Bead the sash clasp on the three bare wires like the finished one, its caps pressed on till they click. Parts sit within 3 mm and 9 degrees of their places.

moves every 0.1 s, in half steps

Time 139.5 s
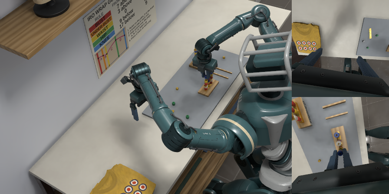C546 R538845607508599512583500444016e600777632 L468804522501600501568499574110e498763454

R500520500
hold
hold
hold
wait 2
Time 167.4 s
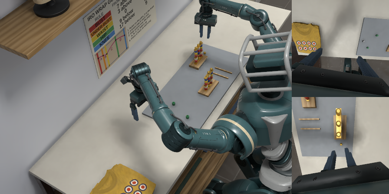C546 R543841680495599487407500537028e603788638 L468804521501600501568499574110e498763454

R501596504e516544518
R500596500500502500500
R499576498
R500546500
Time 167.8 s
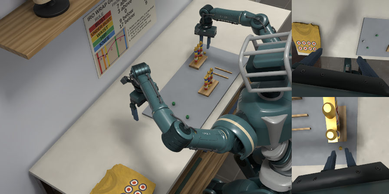C546 R543858680495599487408501540028e605796641 L468804522501600501568499574110e498764454

R501520502
hold
hold
R499500498
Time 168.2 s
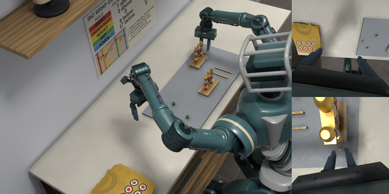C546 R543862680495599487408500540028e605798642 L468804522501600501568499574110e498763454

hold
hold
hold
R500520500
R500538500
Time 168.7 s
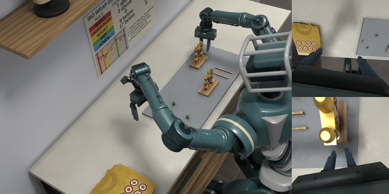C546 R543863680495599488408500540028e605798642 L468804522501600501568499574110e498763454

R500536500
R500520500
hold
R500502500
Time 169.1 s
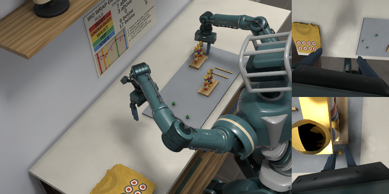C546 R543868680495599487408500540028e605800642 L468804522501600501568499574110e498763454

R501502502500500500472
hold
R500500500
hold
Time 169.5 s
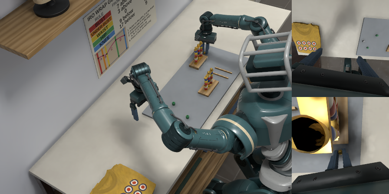C546 R544868680495599487408500540014e605801642 L468804522501600501568499574110e498763454

hold
hold
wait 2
R500466500
R500432500
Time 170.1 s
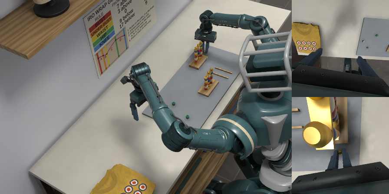C546 R543864680495599487408500540013e605800642 L468804522501600501568499574110e498764454

R500404500
R499396498
R499402498500494500500
R501414496500486500500
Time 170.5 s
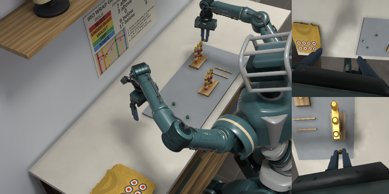C546 R543844680495599488407500538013e605792640 L468804522501600501568499574110e498763454

R501438491500476500500
R500458485500466500500
R499472477500462500500
R500474471500460500500
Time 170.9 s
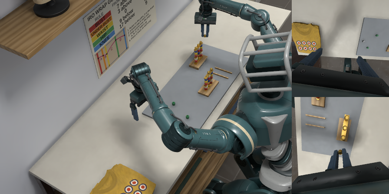C546 R543835677498599487401500515013e604788638 L468804522501600501568499574110e498763454

R501478468500462500500
R500482466499462498500e505480494
R498486465499462498500
R498486465500462500500
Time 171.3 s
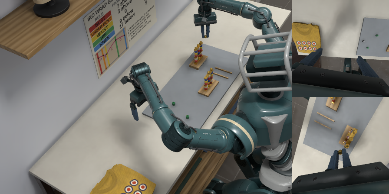C546 R543831670502599487401500487013e605784637 L468804522501600501568499574110e498763454

R498488465498462501500
R500488465498462501500
R499490463500462500500
R499490463500462500500
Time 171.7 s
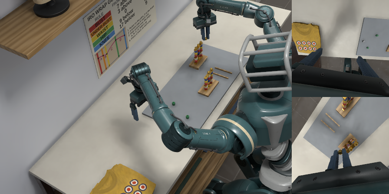C546 R543829662505599487408500460013e607782637 L468804522501600501568499574110e498763454

R497494463500462500500
R498494465500462500500
R497494463500460500500
R499494463500460500500
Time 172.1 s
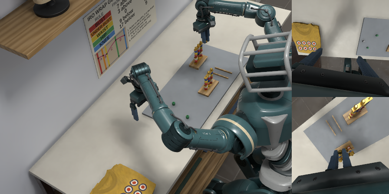C546 R542828655509599489423500436013e608780637 L468804522501600501568499574110e498763454

R499496463499462498500
R497496463500462500500
R497496463500462500500
R497496463500462500500
